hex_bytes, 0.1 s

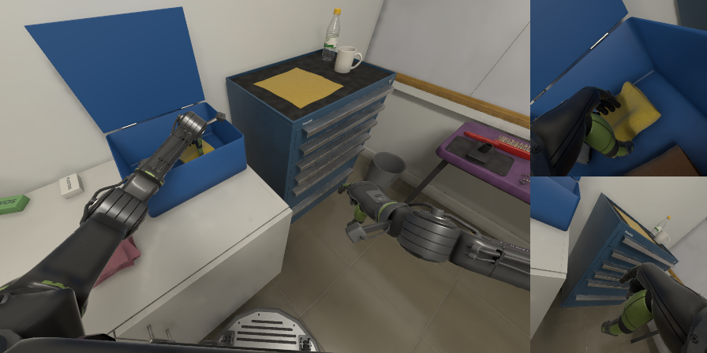R 216 456 290, -7 96 28, -12 -28 95, 54, tips 15 -1 125, 15 94 125, 7 43 74, -10 41 66, -21 39 60. L -272 519 602, -5 99 11, 62 11 -78, 66, tips 15 -7 124, 21 -87 125, 4 -88 125, -13 -88 122, -27 -86 110. Base. Head 3 49. Camera 581, 0 75 66, 100 0 0

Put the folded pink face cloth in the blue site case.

8008008008008008006EE8008008008008008008008008008008008008008008007F97E872682E802803510800800800800800800800800800800800800800800800800800800800800
